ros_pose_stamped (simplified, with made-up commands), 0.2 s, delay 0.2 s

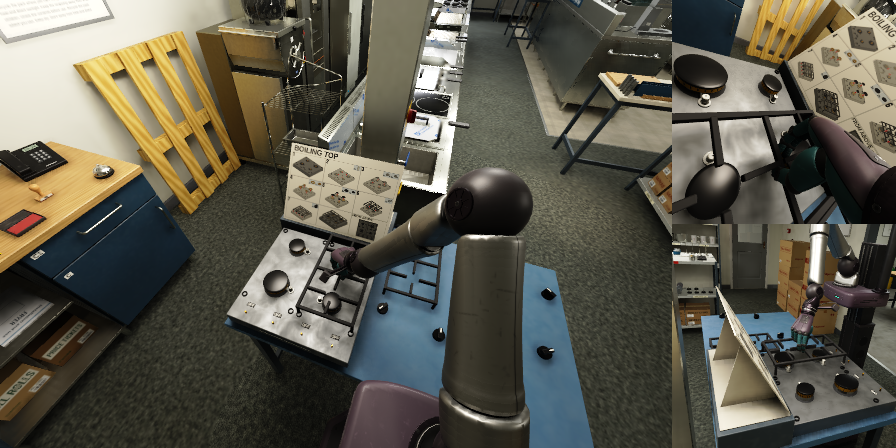R 444 330 132, 0 0 -100, 70 71 0, 18, tips 15 28 124, 22 63 125, 8 60 125, -10 43 56, -22 42 51. Base. Camera 17 184 886, 62 23 -75, 35 -94 0
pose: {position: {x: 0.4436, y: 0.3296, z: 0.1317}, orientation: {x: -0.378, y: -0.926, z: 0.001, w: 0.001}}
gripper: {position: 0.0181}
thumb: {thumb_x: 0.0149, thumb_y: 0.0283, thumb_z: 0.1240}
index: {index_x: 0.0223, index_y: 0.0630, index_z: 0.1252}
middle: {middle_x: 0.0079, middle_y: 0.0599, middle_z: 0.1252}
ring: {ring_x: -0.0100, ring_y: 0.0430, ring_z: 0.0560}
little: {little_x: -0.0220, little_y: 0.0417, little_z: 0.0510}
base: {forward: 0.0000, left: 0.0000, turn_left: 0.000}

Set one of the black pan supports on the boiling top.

pose: {position: {x: 0.4443, y: 0.3293, z: 0.1280}, orientation: {x: -0.382, y: -0.924, z: 0.002, w: 0.001}}
gripper: {position: 0.0034}
thumb: {thumb_x: 0.0189, thumb_y: 0.0605, thumb_z: 0.1101}
index: {index_x: 0.0210, index_y: 0.0469, index_z: 0.1193}
middle: {middle_x: 0.0054, middle_y: 0.0439, middle_z: 0.1163}
ring: {ring_x: -0.0102, ring_y: 0.0429, ring_z: 0.0559}
little: {little_x: -0.0215, little_y: 0.0415, little_z: 0.0511}
base: {forward: 0.0000, left: 0.0002, turn_left: 0.000}
